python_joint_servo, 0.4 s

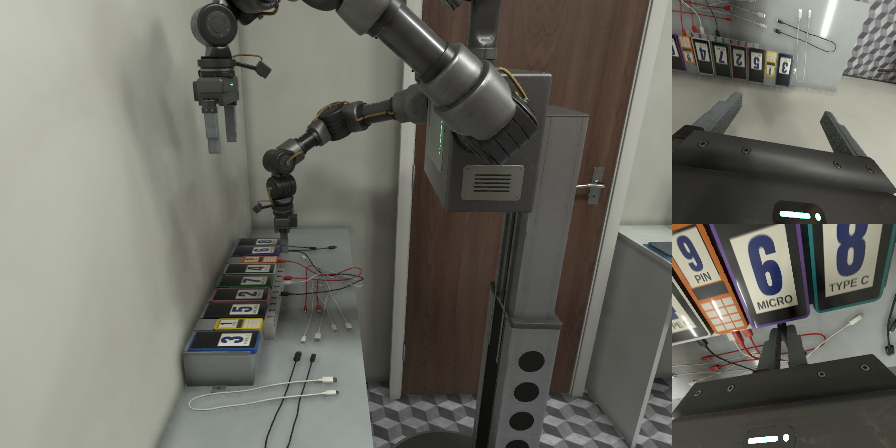R joints 76 34 -107 76 -64 -4 -52, 547 -322 901, -1 0 -100, 7 -100 -1, 11. L joints 133 12 -126 80 -74 46 151, 570 182 1340, 0 0 -100, 0 100 0, 110. Torso joints 896. Base. Camera 299 1087 1502, 5 -94 -34, -100 -6 0
right.servo_j([1.331, 0.599, -1.871, 1.323, -1.109, -0.076, -0.907])
right.gripper.move(0.011)
left.servo_j([2.328, 0.216, -2.203, 1.403, -1.291, 0.796, 2.629])
left.gripper.move(0.110)
torso.move(0.896)
base.move(0.000, 0.000, 0.000)

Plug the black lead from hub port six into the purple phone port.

right.servo_j([1.334, 0.603, -1.867, 1.319, -1.098, -0.076, -0.918])
right.gripper.move(0.000)
left.servo_j([2.325, 0.214, -2.207, 1.397, -1.290, 0.797, 2.625])
